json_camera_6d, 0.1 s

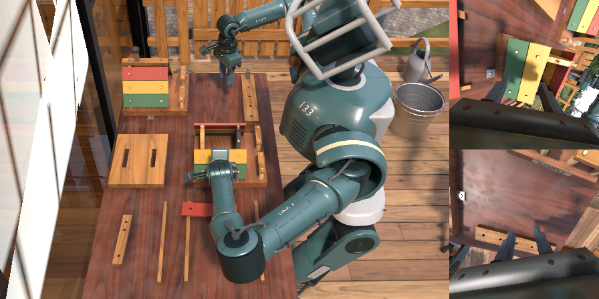R 7 -258 1617, -2 69 72, -52 -63 58, 38. L -15 44 1326, -2 -8 100, 1 -100 -8, 62. Base. Camera 1098, 2 -69 -72
{"right": {"position": [0.007, -0.258, 1.617], "rotation": [-0.852, 0.366, -0.375, -0.523, -0.626, 0.579], "gripper": 0.038}, "left": {"position": [-0.015, 0.044, 1.326], "rotation": [-1.000, -0.010, -0.023, 0.012, -0.997, -0.076], "gripper": 0.062}, "base": [0.000, 0.000, 0.000]}

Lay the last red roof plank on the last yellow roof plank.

{"right": {"position": [0.007, -0.257, 1.617], "rotation": [-0.852, 0.366, -0.375, -0.524, -0.626, 0.578], "gripper": 0.038}, "left": {"position": [-0.020, 0.064, 1.313], "rotation": [-1.000, -0.018, -0.016, 0.017, -0.995, 0.097], "gripper": 0.062}, "base": [0.000, 0.000, 0.000]}
